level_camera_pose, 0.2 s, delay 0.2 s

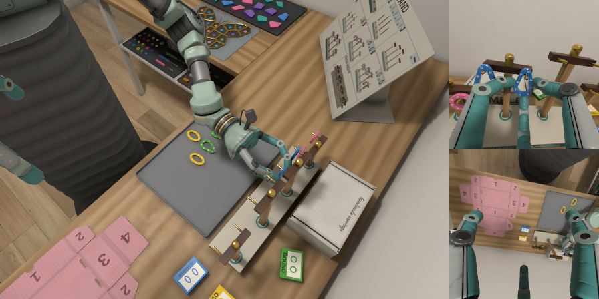R -290 254 167, 0 100 0, 87 0 50, 142, tips 0 -82 147, 71 41 147, -71 41 147. L 101 544 263, 68 11 -72, -51 -63 -58, 33, tips 0 24 146, 21 -13 147, -20 -12 146. Base. Camera 690, -3 86 52, 100 3 0
R427563292500600500587500550142t500500500i500500500m500500500 L525636316568511428449437442033t500500500i500500500m500500500 B500500500

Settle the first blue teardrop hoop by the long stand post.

L525636316576512436455438435018t500495498i493505497m505503498
